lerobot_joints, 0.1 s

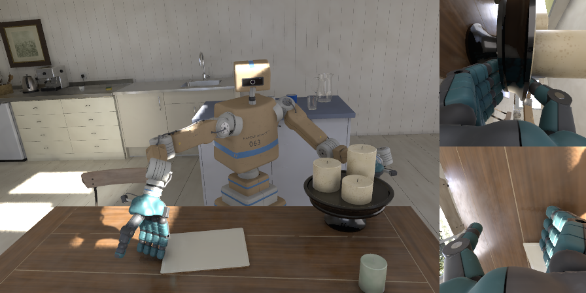R joints 17 90 61 -118 72 40, 472 -896 76, 22 -53 -82, -41 72 -57, 140, tips 0 -84 180, 43 82 183, 14 82 183, -14 82 183, -43 82 183. L joints 61 12 55 98 -79 108, 709 -69 117, 3 -100 -6, 2 -6 100, 46, tips 0 35 178, 43 -36 184, 14 -36 184, -14 -36 184, -43 -36 184. Torso joints 275. Camera 1375 -1186 736, -76 55 -34, 61 79 -7
{"right_j1.pos": 16.9, "right_j2.pos": 90.5, "right_j3.pos": 61.3, "right_j4.pos": -117.9, "right_j5.pos": 71.7, "right_j6.pos": 40.2, "right_grip.pos": 89, "right_thumb_x.pos": 0.0, "right_thumb_y.pos": -84.1, "right_thumb_z.pos": 180.3, "right_index_x.pos": 42.7, "right_index_y.pos": 81.6, "right_index_z.pos": 183.5, "right_middle_x.pos": 14.2, "right_middle_y.pos": 81.6, "right_middle_z.pos": 183.5, "right_ring_x.pos": -14.2, "right_ring_y.pos": 81.6, "right_ring_z.pos": 183.5, "right_little_x.pos": -42.7, "right_little_y.pos": 81.6, "right_little_z.pos": 183.5, "left_j1.pos": 61.3, "left_j2.pos": 12.3, "left_j3.pos": 55.5, "left_j4.pos": 97.6, "left_j5.pos": -78.8, "left_j6.pos": 108.3, "left_grip.pos": 29, "left_thumb_x.pos": 0.0, "left_thumb_y.pos": 35.1, "left_thumb_z.pos": 178.0, "left_index_x.pos": 42.7, "left_index_y.pos": -36.3, "left_index_z.pos": 183.7, "left_middle_x.pos": 14.2, "left_middle_y.pos": -36.3, "left_middle_z.pos": 183.7, "left_ring_x.pos": -14.2, "left_ring_y.pos": -36.4, "left_ring_z.pos": 183.7, "left_little_x.pos": -42.7, "left_little_y.pos": -36.2, "left_little_z.pos": 183.7, "t1.pos": 275.0}

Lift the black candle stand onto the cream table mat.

{"right_j1.pos": 17.5, "right_j2.pos": 90.2, "right_j3.pos": 64.2, "right_j4.pos": -117.1, "right_j5.pos": 73.2, "right_j6.pos": 40.6, "right_grip.pos": 90, "right_thumb_x.pos": 0.0, "right_thumb_y.pos": -84.1, "right_thumb_z.pos": 180.8, "right_index_x.pos": 42.7, "right_index_y.pos": 81.2, "right_index_z.pos": 183.7, "right_middle_x.pos": 14.2, "right_middle_y.pos": 81.2, "right_middle_z.pos": 183.7, "right_ring_x.pos": -14.2, "right_ring_y.pos": 81.2, "right_ring_z.pos": 183.7, "right_little_x.pos": -42.7, "right_little_y.pos": 84.9, "right_little_z.pos": 182.2, "left_j1.pos": 61.2, "left_j2.pos": 12.2, "left_j3.pos": 55.3, "left_j4.pos": 98.1, "left_j5.pos": -78.7, "left_j6.pos": 107.8, "left_grip.pos": 20, "left_thumb_x.pos": 0.0, "left_thumb_y.pos": 13.3, "left_thumb_z.pos": 170.9, "left_index_x.pos": 42.7, "left_index_y.pos": -24.3, "left_index_z.pos": 180.6, "left_middle_x.pos": 14.2, "left_middle_y.pos": -24.3, "left_middle_z.pos": 180.6, "left_ring_x.pos": -14.2, "left_ring_y.pos": -24.3, "left_ring_z.pos": 180.6, "left_little_x.pos": -42.7, "left_little_y.pos": -22.6, "left_little_z.pos": 180.5, "t1.pos": 274.8}
